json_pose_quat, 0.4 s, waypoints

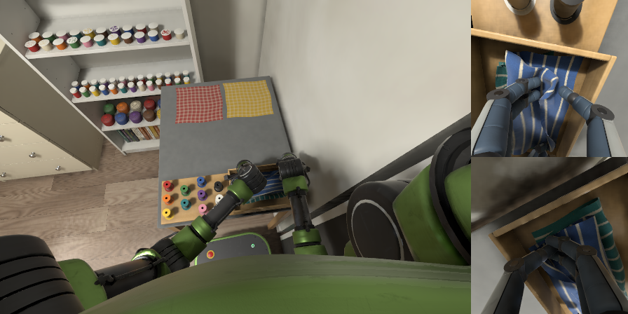R 388 -285 34, 0 -5 -100, -92 39 -2, 0, tips 0 3 142, 12 3 145, -12 3 145. L 383 -107 44, 0 0 -100, 100 3 0, 27, tips 0 23 145, 12 -22 147, -12 -21 147. Base. Camera 93 -13 907, 43 -8 -90, -18 -98 0
{"right": {"position": [0.388, -0.285, 0.034], "rotation": [0.015, 0.553, -0.833, 0.020], "gripper": 0.000, "thumb": [0.000, 0.003, 0.142], "index": [0.012, 0.003, 0.145], "middle": [-0.012, 0.003, 0.145]}, "left": {"position": [0.383, -0.107, 0.044], "rotation": [0.000, -0.695, -0.719, 0.002], "gripper": 0.027, "thumb": [0.000, 0.023, 0.145], "index": [0.012, -0.022, 0.147], "middle": [-0.012, -0.021, 0.147]}, "base": [0.000, 0.000, 0.000]}

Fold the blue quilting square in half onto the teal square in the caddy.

{"right": {"position": [0.387, -0.285, 0.032], "thumb": [0.000, 0.025, 0.126], "index": [0.012, -0.017, 0.133], "middle": [-0.012, -0.018, 0.133]}, "left": {"position": [0.382, -0.107, 0.044], "gripper": 0.013, "thumb": [0.000, 0.016, 0.146], "index": [0.012, -0.012, 0.147], "middle": [-0.012, -0.013, 0.147]}}
